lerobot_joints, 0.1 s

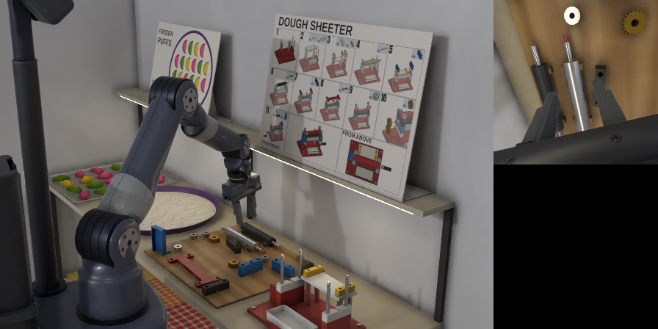R joints -35 49 70 -5 53 111, 534 313 922, 16 2 -99, -95 -28 -16, 42. Torso joints 514. Base. Camera -227 -1352 1669, 40 87 -31, 91 -42 0
{"j1.pos": -35.0, "j2.pos": 48.9, "j3.pos": 70.0, "j4.pos": -5.4, "j5.pos": 52.8, "j6.pos": 111.5, "grip.pos": 38, "t1.pos": 514.4, "forward.pos": 0.0, "left.pos": 0.0, "turn_left.pos": 0.0}

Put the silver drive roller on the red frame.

{"j1.pos": -36.6, "j2.pos": 52.4, "j3.pos": 65.9, "j4.pos": -4.7, "j5.pos": 53.7, "j6.pos": 117.9, "grip.pos": 38, "t1.pos": 514.4, "forward.pos": 0.0, "left.pos": 0.1, "turn_left.pos": 0.0}
